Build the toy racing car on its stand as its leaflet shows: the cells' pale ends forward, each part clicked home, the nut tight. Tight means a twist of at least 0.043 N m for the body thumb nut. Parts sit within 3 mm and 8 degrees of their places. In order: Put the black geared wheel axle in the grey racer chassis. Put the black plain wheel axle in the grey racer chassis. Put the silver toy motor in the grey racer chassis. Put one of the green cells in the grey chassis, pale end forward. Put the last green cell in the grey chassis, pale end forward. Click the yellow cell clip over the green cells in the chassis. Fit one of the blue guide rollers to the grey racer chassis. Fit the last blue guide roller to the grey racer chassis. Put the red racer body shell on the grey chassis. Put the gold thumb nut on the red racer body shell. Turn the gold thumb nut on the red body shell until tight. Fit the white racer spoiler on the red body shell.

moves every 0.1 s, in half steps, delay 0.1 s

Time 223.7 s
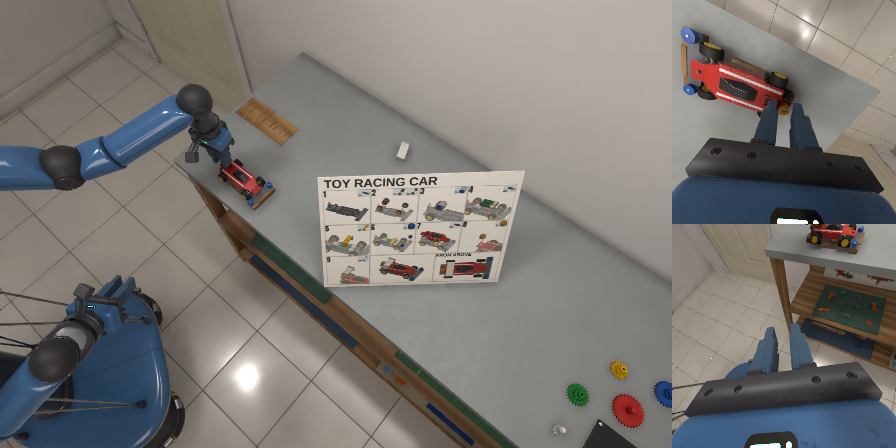C565 R381724321510557581599500487020e314727237 L422735408500600500407500536022e351690374

L497500501500392500500
L500500500500390500500
L500500500500390500500
L500498500500390500500
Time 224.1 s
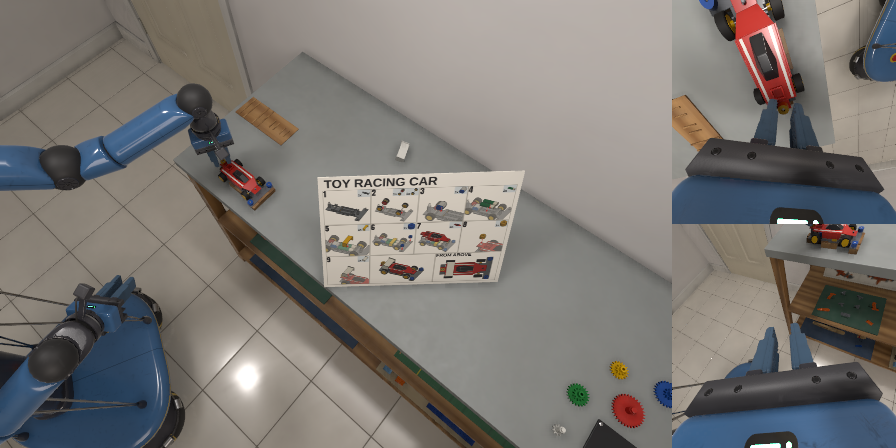C565 R381724321510557581599500487020e314727237 L422735408500600500411500455022e350690375

L500498500501390498500
L500500500501392498500
L498500499500392500500
L500500500498398499500
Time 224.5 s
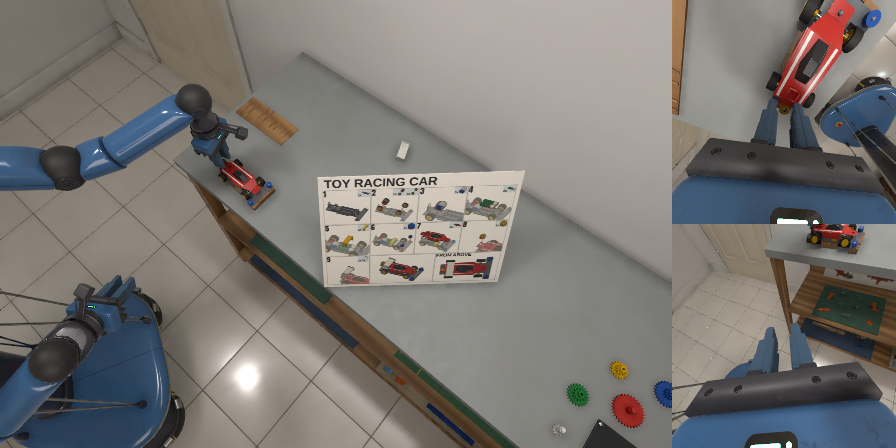C565 R381724321510557581599500487020e314727237 L422735408500600501463501407022e350690374

L500500500500436500500
L500500500500478500500
hold
L500498500500500500500
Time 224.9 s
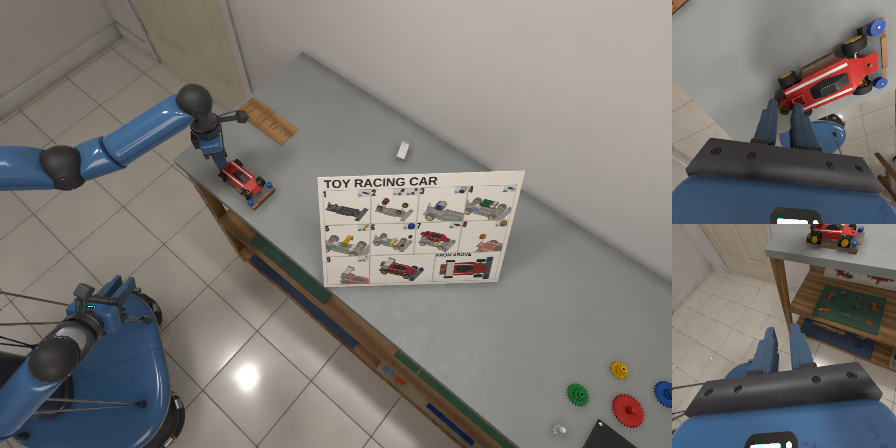C565 R381724321510557581599500487020e314727237 L422735408500600500521500402022e350690374

L500498500500500500485
hold
hold
hold
L498500499
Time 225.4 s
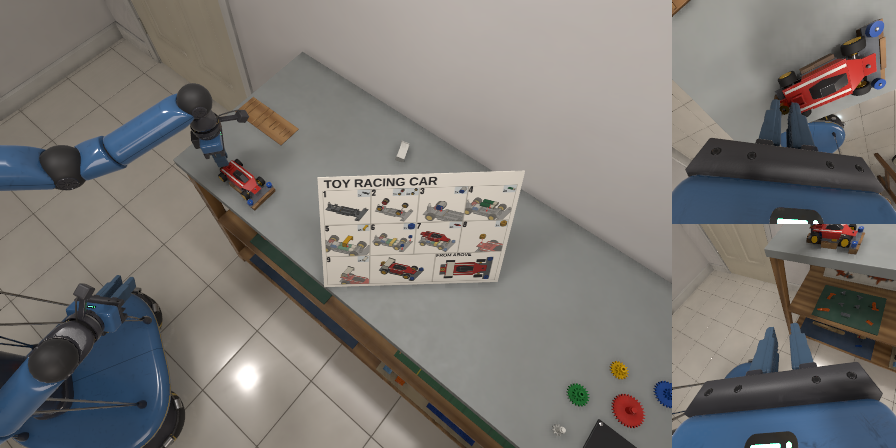C565 R381724321510557581599500487020e314727237 L422735408500600500521500402014e350690374

hold
hold
L500502500
L500504500500508500500
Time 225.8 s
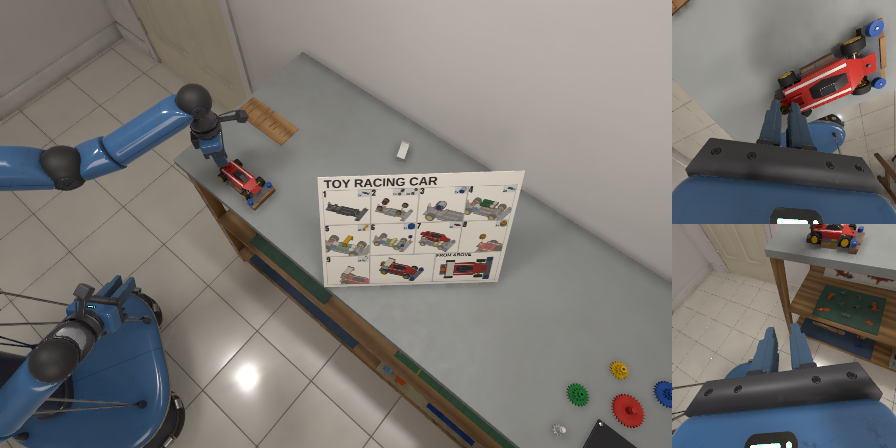C565 R381724321510557581599500487020e314727237 L422735408500600500521500402014e350690374

L500504500500546500500
L500504500500588500500
L500504500500606500500
L500504500502610501500
